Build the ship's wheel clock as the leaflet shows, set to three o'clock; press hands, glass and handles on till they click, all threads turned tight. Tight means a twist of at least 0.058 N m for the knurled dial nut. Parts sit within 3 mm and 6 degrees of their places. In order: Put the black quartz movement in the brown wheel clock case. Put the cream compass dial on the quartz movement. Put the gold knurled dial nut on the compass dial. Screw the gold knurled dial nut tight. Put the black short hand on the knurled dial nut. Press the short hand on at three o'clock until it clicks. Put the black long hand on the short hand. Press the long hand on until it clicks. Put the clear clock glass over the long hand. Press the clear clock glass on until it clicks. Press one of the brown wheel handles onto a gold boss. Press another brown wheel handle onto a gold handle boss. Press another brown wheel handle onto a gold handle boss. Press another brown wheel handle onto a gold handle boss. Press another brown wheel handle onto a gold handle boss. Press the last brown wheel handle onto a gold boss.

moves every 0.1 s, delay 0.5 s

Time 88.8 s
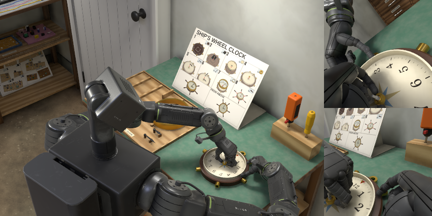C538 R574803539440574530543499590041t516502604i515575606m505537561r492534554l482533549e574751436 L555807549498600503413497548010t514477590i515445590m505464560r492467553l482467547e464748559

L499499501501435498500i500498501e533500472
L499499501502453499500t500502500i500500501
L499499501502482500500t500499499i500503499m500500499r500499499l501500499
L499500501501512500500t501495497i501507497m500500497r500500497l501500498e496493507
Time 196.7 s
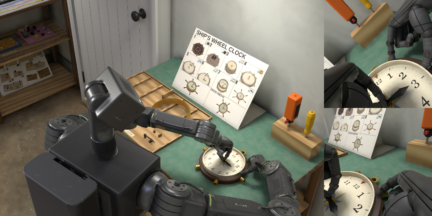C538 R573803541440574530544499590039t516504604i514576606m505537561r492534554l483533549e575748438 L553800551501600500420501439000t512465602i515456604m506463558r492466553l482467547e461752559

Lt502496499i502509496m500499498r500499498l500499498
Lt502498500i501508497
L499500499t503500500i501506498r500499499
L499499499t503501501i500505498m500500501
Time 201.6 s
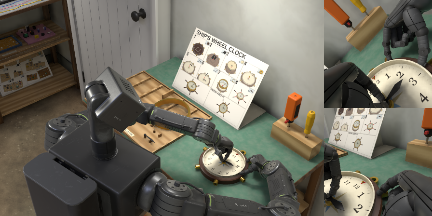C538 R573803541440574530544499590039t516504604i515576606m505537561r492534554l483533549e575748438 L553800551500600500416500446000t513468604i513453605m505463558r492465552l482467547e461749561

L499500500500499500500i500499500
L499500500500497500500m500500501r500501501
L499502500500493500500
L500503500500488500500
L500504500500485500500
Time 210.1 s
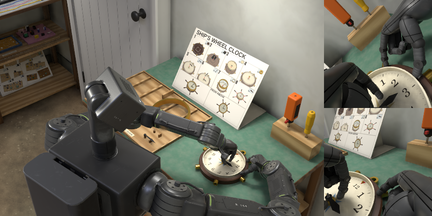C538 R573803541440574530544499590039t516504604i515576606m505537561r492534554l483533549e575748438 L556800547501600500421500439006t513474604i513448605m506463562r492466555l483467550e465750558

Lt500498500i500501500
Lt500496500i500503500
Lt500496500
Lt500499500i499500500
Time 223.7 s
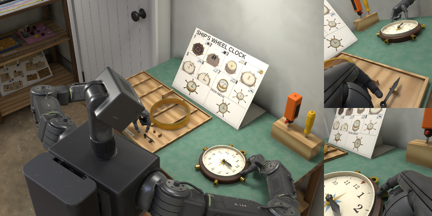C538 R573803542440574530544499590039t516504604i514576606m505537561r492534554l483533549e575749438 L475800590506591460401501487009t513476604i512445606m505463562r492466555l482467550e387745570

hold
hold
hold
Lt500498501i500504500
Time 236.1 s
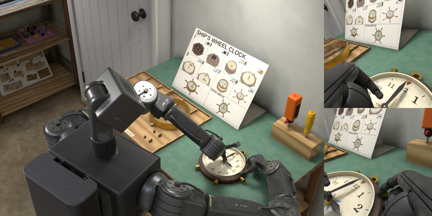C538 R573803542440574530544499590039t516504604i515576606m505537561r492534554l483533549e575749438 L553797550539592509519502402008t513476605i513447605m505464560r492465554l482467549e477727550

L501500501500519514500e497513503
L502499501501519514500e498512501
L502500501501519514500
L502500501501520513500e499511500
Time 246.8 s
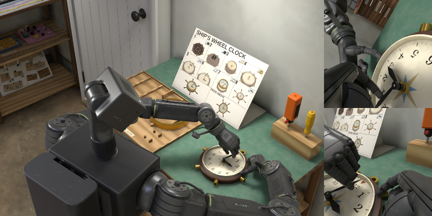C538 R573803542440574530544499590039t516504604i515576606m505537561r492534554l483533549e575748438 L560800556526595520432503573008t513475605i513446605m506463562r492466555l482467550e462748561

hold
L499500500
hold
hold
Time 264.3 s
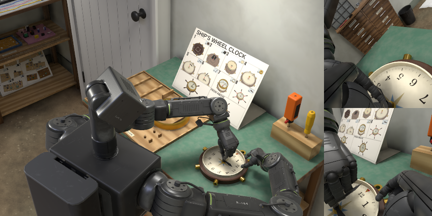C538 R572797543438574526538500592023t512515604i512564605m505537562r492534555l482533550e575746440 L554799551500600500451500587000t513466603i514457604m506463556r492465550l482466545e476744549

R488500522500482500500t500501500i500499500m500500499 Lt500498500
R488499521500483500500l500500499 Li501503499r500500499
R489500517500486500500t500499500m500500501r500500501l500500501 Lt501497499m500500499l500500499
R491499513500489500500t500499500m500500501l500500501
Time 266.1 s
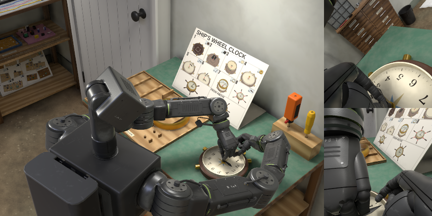C538 R564797559433574496494500600021t513516604i512563605m505537562r492534556l482533550e566751471 L554799550500600500451500587000t513466603i514458604m506463555r492465549l482466545e475744550

R499503498
R500501497
R501500496
R501500496
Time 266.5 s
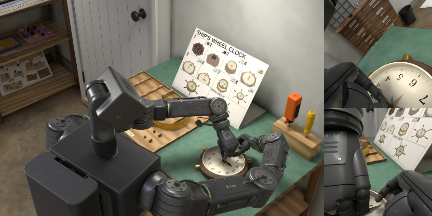C538 R563799559433574496494500600021t513516604i512563605m505537562r492534556l482533550e565752472 L554799550500600500451500587000t513466603i514458604m506463555r492465549l482466545e475744550

R501500496
R501499496
R501499496
R501499496
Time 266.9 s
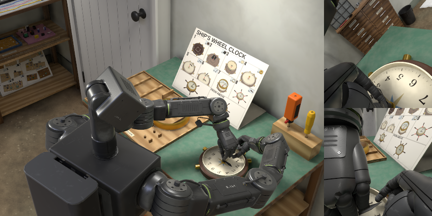C538 R564800559433574496494500600021t513516604i512563605m505537562r492534556l482533550e565752472 L554799550500600500451500587000t513466603i514458604m506463555r492465549l482466545e475744550

R501499496 L497502499
R501499496
R501499497
hold
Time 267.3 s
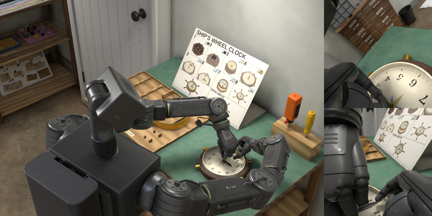C538 R564800558433574496494500600021t513516604i512563605m505537562r492534556l482533550e565753471 L554799550500600500451500587000t512466603i514458604m506463555r492465549l482466545e475744550

hold
R499499499i500498500
hold
hold
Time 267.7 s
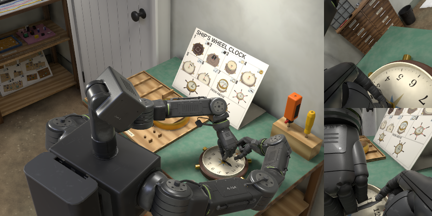C538 R565800557433574496494500600021t513516604i512563605m505537562r492534556l482533550e566753470 L554799550500600500451500587000t512466603i514458604m506463555r492465549l482466545e475744550

hold
R499499499
R500499498i501497500
L497503499
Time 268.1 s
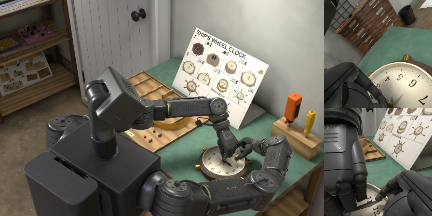C538 R565800556433574496494500600021t513516604i512563605m505537562r492534556l482533550e566753470 L554799550500600500451500587000t512466603i514458604m506463555r492465549l482466545e475744550

hold
Ri500498500 Le503498498
L497504499
hold
hold
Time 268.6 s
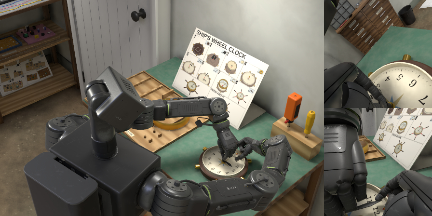C538 R566800556433574496494500600021t513516604i513563605m505537562r492534556l482533550e566753470 L554799550500600500451500587000t512466603i514458604m506463555r492465549l482466545e475744550

Ri499498500
hold
hold
hold
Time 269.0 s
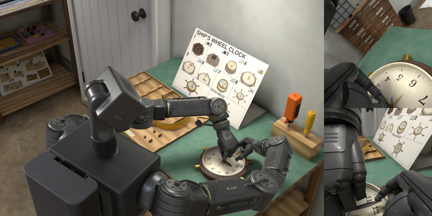C538 R566800556433574496494500600021t513516604i513563606m505537562r492534556l482533550e566752469 L553799550500600500451500587000t511466603i514458604m506463555r492465549l482466545e475744550

hold
L498505500
hold
Ri501498499 L498506500
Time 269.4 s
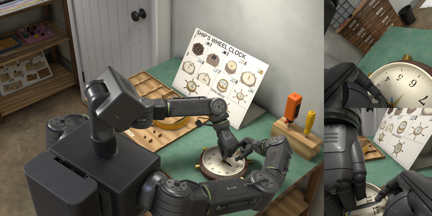C538 R566800556433574496494500600021t513516604i512562606m505537562r492534556l482533550e566752469 L553799550500600500451500587000t511467603i514458604m506463555r492465549l482466545e475743550

hold
R499500500
L497506500
Ri500499500
hold
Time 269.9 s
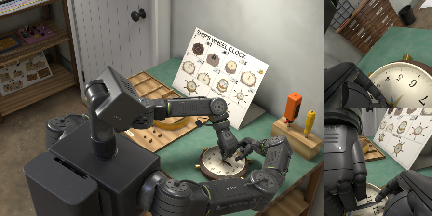C538 R566800556433574496494500600021t513516604i512562606m505537562r492534556l482533550e566752469 L554799550500600500451500587000t511467603i514458604m506463555r492465549l482466545e475743549

hold
R498499500 L497504500t502495499i501505498
R498499501 L497501500t502492498i501508497
R497497502 L497499500t502496499i501503498m500500502r500500501l501500501
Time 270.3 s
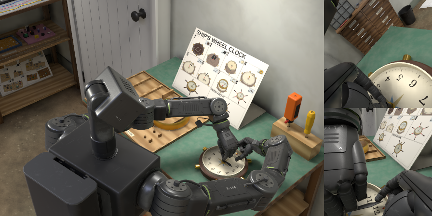C538 R566800556433574496494500600020t513516604i513562605m505537562r492534556l482533550e566753470 L554799550500600500451500587000t511467603i514458604m506463555r492465549l482466545e476743549

R497494503 L497497500t502501500i500497500m500500505r500502503l500500502
R497490502i499500500 L495493501500496500500t501510501i498488501r500501505l500501503
R498487500t500497500i500504500 L493489501500493500500t501512501i498487501m499500505
R500486495500503499500t500491500i500510500e508492490 L490486501500489499500r500499503e478494526
R501487491500507499500t500487500i500513500e512492479 L489486501500488499500t500504500i500496500r500500502l501500502
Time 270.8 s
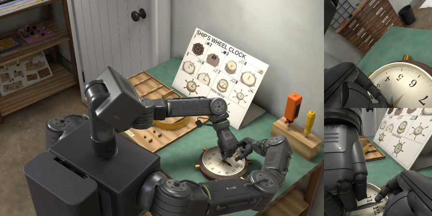C538 R566800556433574496494500600020t513516604i513562605m505537562r492534556l482533550e566753470 L554799550500600500451500587000t511466603i514458604m506463555r492465549l482466545e475743550

R505491483500513500500e516493464 L489486501500487500500i500499500m500500501
R508494476500519500500 L489487501499488500500
R510496472500522500500 L492490501499491500500l500500501
R509496471500522500500 L494494500
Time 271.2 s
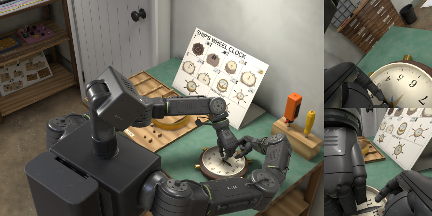C538 R565798557433574496494500600021t513516604i513562605m505537562r492534556l482533550e566752469 L553798551500600500449500586005t513473604i513449605m506463560r492467554l482467548e473743553

R507497476501519501500
R504498482501514501500
R502499489
R500499495
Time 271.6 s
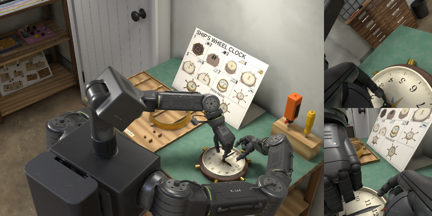C538 R567795553434575504506500600039t512504604i513575605m505537562r492534556l482533550e571749459 L550793551500600501438500578010t513477604i513445605m505463563r492466556l483467549e465741561

hold
hold
hold
hold
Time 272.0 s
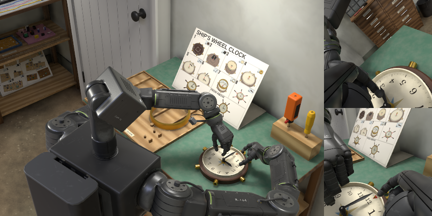C538 R570794546436575518527500596040t513503604i513575605m505537562r492534556l482533550e575747444 L549792551500600500434500575011t513477604i513445605m505463563r492467556l482467550e462740563

hold
L498499499
L497499499
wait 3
R499498500t500499500i500501500 L492496507t500504500i500496500
R499496500 L485494516t500509500i500490500
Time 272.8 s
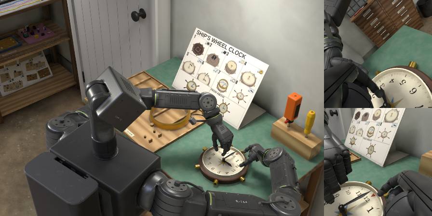C538 R571794545436574520530500595040t513503604i513575605m505537562r492534556l482533550e575746442 L549792551500600500434500575011t513477604i513445605m505463563r492467556l482467550e462740563

R498493500i500501500 L474491530499497500500t500514500i500485500
R497491501t500501500i500499500 L466491539497494499500t500516500i500483500e468496521
R492490508500502499500i500499500 L463492544494488499500
R485490518500504499500 L463495544491483499500
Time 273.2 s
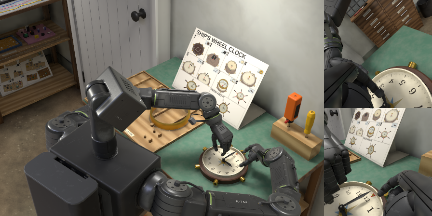C538 R570794545436574520530500595040t513503604i513575605m505537562r492534556l482533550e575746442 L549792551500600500434500575011t513477604i513445605m505463563r492467556l482467550e462740563

R475491533501506498500 L465498543490480499500
R466493546501508498500e498488537 L466499543489478498500
R460494555502510497500e496482547 L466500542489477498500
R457495559502511497500 L466500543488477498500
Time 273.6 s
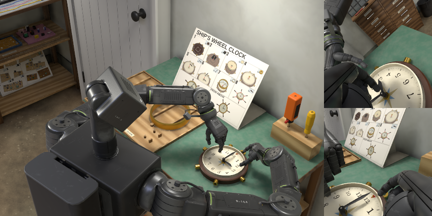C538 R570793545436574520530500595041t513502604i512576605m505537562r492534556l482533550e575746442 L543790558500600499432501574031t512490604i513430605m505463563r492467556l482467550e456739567

R455495559503511496500 L466500542488477498500
R455494559503511496500 L466500542488477498500e466504506
R455494559503510496500 L466500541489477498500
R455494559503510497500 L466500541489477499500
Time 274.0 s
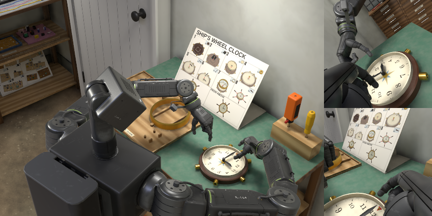C538 R565790553438575524535499594040t513503604i512575605m505537562r492534556l482533550e575744448 L532789572503599490420509559040t512497604i513424605m505463563r492467556l482467550e442740573

R455495560503511497500 L466500541489477499500
R456496560503511497500 L467500541488476499500
R457502557502511497500e454521553 L467500540488476498500
R458509552502509497500e450520550 L467500540489477498500
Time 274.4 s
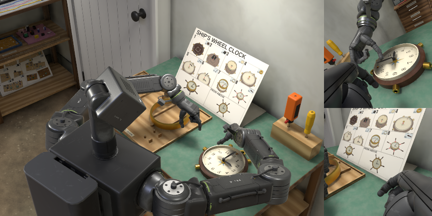C538 R552789572444577532546496589040t513503604i512575605m505537562r492534556l482533550e572736465 L522789585510597478408517535041t513497604i513424605m505463563r492467556l482467550e429743576

R462516541e453519541 L466500540489477498500
R469520529501504499500e460518531 L467500540489477498500
R480516516 L467500540489477498500
R490510507 L467500539489477498500
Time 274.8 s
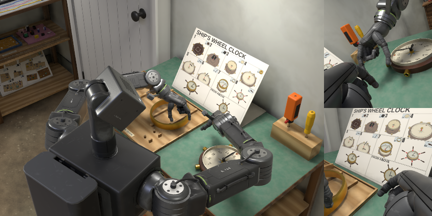C538 R538788591450577539554493584040t513503604i512575605m505537562r492534556l482533550e563738482 L512789598517594470403521509041t513497604i513424605m505463563r492467556l482467550e419744577

L467499539489477499500
L467499539489476499500e489497499
L467500539489476499500
L467500539489476498500
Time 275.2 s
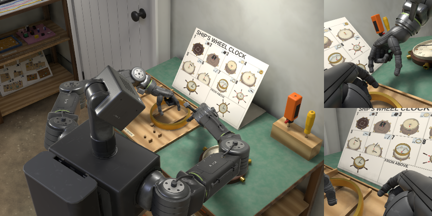C538 R526792605455578543559490580040t513503604i512575605m505537562r492534556l482533550e549744496 L502789611528589464404523481041t513497604i513424605m505463563r492467556l482467550e411745576

L467500539489477498500
L469501537489477498500
L476505530490479498500
L486510520492482499500
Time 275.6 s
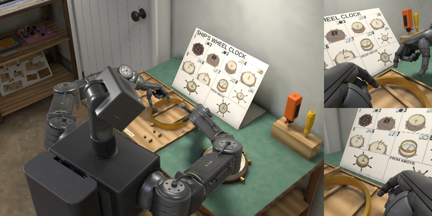C538 R523794608455578544560490579040t513503604i512575605m505537562r492534556l482533550e545746498 L492789623539584462413520456041t513497604i513424605m505463563r492467556l482467550e406746576

L500516505495488500500
L511519494
L513516490
L509509492500499500500
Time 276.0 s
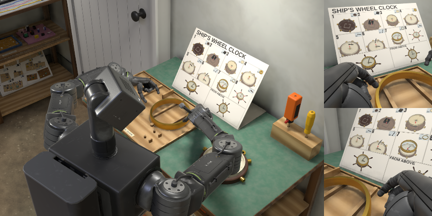C538 R523795608455578544561490579040t513503604i512575605m505537562r492534556l482533550e545746498 L482789636550578463427515433041t513497604i513424605m505463563r492467556l482467550e404745575

hold
hold
hold
hold
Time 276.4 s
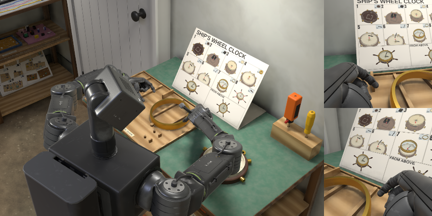C538 R523795608455578544561490579040t513503604i512575605m505537562r492534556l482533550e545746498 L480793640557575465439510422041t513497604i513424605m505463563r492467556l482467550e404747575

hold
hold
R502499497 L501498497
L502498497
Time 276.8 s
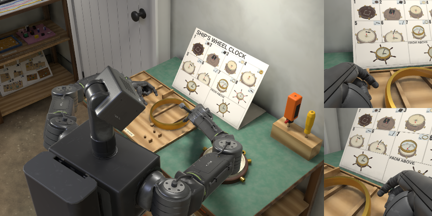C538 R523795608455578544561490579040t513503604i512575605m505537562r492534556l482533550e545746498 L482796639557575466440510421041t513497604i513424605m505463563r492467556l482467550e404748574

hold
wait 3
R499504498 L501503498
R498509499 L502509497499500501500
R496516500499500501500 L503515496
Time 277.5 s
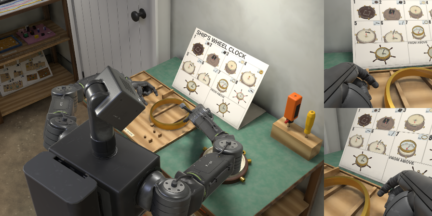C538 R524795607455578544561490579040t513503604i512575605m505537562r492534556l482533550e545746497 L482796639557575466440510421041t513497604i513424605m505463563r492467556l482467550e404748575

R495520502499500502500 L504519495499500502500
R495519502 L504516494
R494514502 L505512494
R495508502 L505506494500500500500
R494503502 L506502494
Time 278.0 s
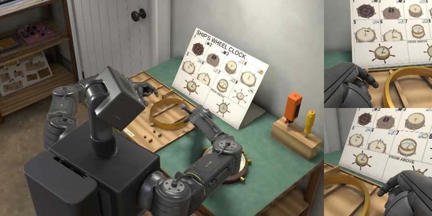C538 R523796608455578544561490579040t513503604i512575605m505537562r492534556l482533550e545746498 L483798638557575465439509421041t513497604i513424605m505463563r492467556l482467550e405749574

R496500502 L505500495
R496499501 L504499495
hold
Ri500501500
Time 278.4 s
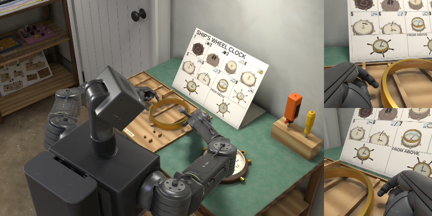C538 R522802609454578543561492579040t513503604i512575605m505537562r492534556l482533550e541750499 L484803637556575465439508421041t513497604i513424605m505463563r492467556l482467550e407751574

Lt500500501
Lt501500501i501501501
Rt502501501
Rt503501501i501500501
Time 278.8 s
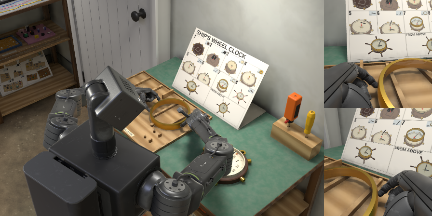C538 R521803610454578543561492579041t512503604i512575605m505537562r492534556l482533550e539750500 L485803636556575465439508421041t512497604i512424605m505463563r492467556l482467550e408752574

R499498498 L501498497i501502500
R499493497 L502493496i501501500m500500499r500500499l500500499e501494502
R501486494500501500500t502500500i501499500r500500499l500500499 L504486494500501500500
R504475488m500500499 L508474489500502500500m500500498
R508467481500502500500 L513466483500503501500
R515468469500504501500t501500500r500500499l500500499e538486475 L521467473500504501500t501500500
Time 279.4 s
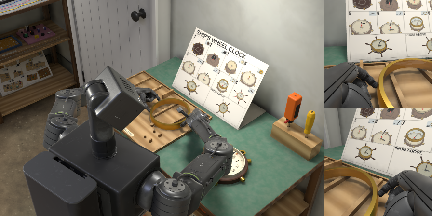C538 R521802610454578543561492579041t511503605i512576605m505537562r492534556l482533550e539750501 L485803636556575465440508421041t512497605i512423606m505463563r492467556l482467550e407752574

R521475458500505502500e543490466 L529475463499505501500r500499499
R526484449500506502500e544495459 L535484456499507501500
R529490444499506502500e542499452 L539489451499508501500
R531494441499507502500e539500449 L541492449499508501500
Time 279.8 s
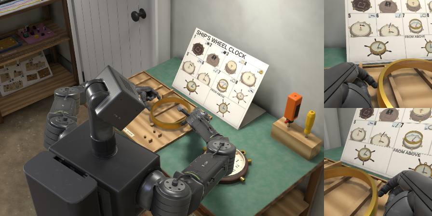C538 R521800609454578543561492579041t511502605i512575606m505537562r492534555l482533550e541749499 L486800636556575465439508421041t512497605i512424605m505463562r492467555l482467549e406749574

R531496440499507502500e535500447 L542494448499508501500
R531497440499507502500e531500445 L542496447499508502500
R531497440499507502500e527499444 L542497448499508502500
R532499440499507502500e523498444 L543498447499508502500
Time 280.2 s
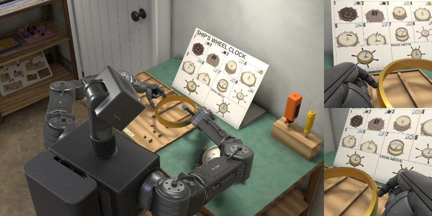C538 R527791598456578545565493575041t511502604i512575606m505537561r492534554l482533549e555746490 L494792627553575462436507424041t511497605i512424605m505463561r492466554l482467549e402744575

R531500440499507502500e520497442 L543499447499508501500
R531501440499507502500e516496442 L543500447499508501500e535490503
R531502441499507502500e512495442 L543501448499509501500e540491502
R531503441499507502500e509494442 L543502447499509502500e541491498
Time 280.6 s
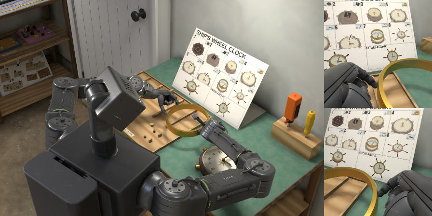C538 R538790581459577548571494570042t510501604i512575606m505537561r492534554l482533549e566746473 L506790611549576457430505429041t511497605i512424605m505463561r492466554l482467549e406740577

R530504441499507502500e505493442 L542503448499509502500e544494497
R529505444499507502500e502492444 L541505449499508502500
R527507448499506502500e499493449 L538506452500507501500
R522508457499505501500e498493459 L531508460
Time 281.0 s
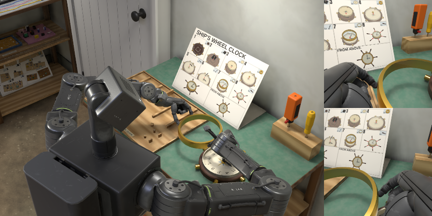C538 R548790562461577551577496564042t510501604i512575606m505537561r492534554l482533549e573745455 L519790596544576452424503435041t511497605i512424605m505463561r492466554l482467549e414737578

R516509468 L523508470500503500500
R509506481 L513506481
hold
R500501497500500500500
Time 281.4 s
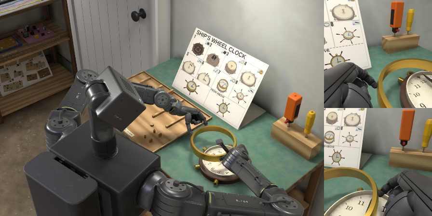C538 R557791547464577553581498558042t510501604i512575606m505537561r492534554l482533549e576743436 L531791582538576448419501442041t511497605i511423605m505463561r492466554l482467549e427734578

L500500498
R498499500
hold
hold
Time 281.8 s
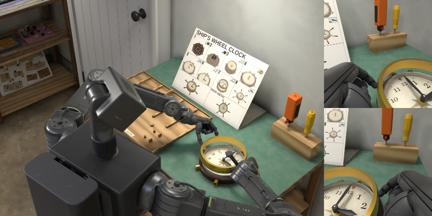C538 R565794533466577554584500554042t510501604i512575605m505537561r492534554l482533549e575741425 L541794569535577446416500446041t511497605i511423605m505463561r492466554l482467549e436733576

R498501502500500500500 L499502500499501500500
R497503503 L499504501
R497505503 L499507501
R498506503 L499507501499500500500
R498505502 L500506500
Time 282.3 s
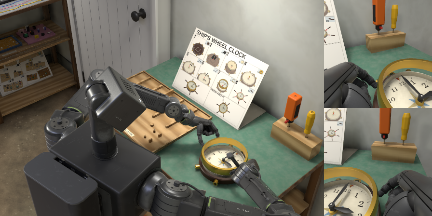C538 R566794532466577554585500553042t510501604i512575606m505537561r492534554l482533549e575741424 L542794569535577446416500446041t511497605i512423605m505463561r492466554l482467549e437733576

R498505501 L500505499
L500504499
R497503501 L499503499
R497502501 L499503499
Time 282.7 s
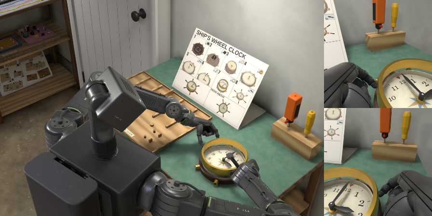C538 R565796533466577554585500553042t510501604i512575606m505537561r492534554l482533549e575742425 L541796569534576445415499447041t511497605i511423605m505463561r492466554l482467549e437735576

R497502500 L499503499
R498502500 L499503499
hold
R498501501 L500501499
